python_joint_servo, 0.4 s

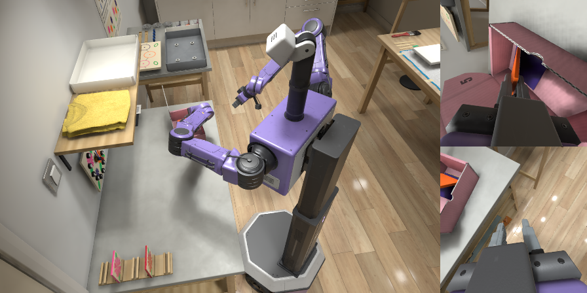R joints 144 47 19 135 -115 -50 111, 480 -241 123, 57 -1 -82, -2 -100 0, 34. L joints 90 11 67 81 -123 -63 -3, 652 -25 84, 74 -11 -67, -58 41 -70, 11. Torso joints 744. Base. Camera -260 745 1150, 45 -50 -74, -78 -62 -6
right.servo_j([2.512, 0.823, 0.326, 2.352, -2.013, -0.879, 1.939])
right.gripper.move(0.034)
left.servo_j([1.573, 0.198, 1.176, 1.417, -2.141, -1.104, -0.051])
left.gripper.move(0.011)
torso.move(0.744)
base.move(0.000, 0.000, 0.000)

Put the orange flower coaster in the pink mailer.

right.servo_j([2.513, 0.823, 0.326, 2.353, -2.013, -0.879, 1.938])
left.servo_j([1.560, 0.212, 1.169, 1.437, -2.170, -1.106, -0.029])
left.gripper.move(0.059)
